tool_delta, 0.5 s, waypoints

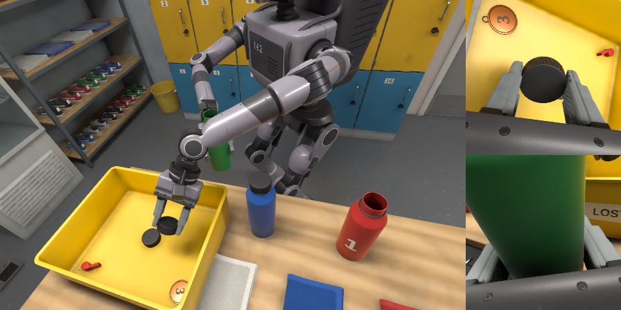R -102 534 547, 20 17 -96, -98 0 -21, 73. L -209 509 293, -41 79 -46, -91 -33 25, 48. Camera 645, -8 71 70, 99 11 0

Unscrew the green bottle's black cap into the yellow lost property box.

R501500500500500500490 L478485533500500500490
